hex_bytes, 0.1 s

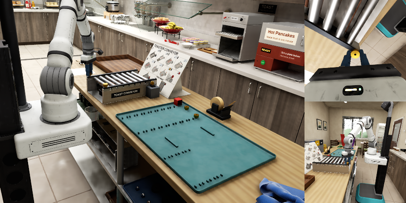R -367 508 1582, 0 100 0, -29 0 -96, 26. Base. Camera 635, 2 39 92, 100 -6 0

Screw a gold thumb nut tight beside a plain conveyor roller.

8008008007FF801ADFFEE800800800
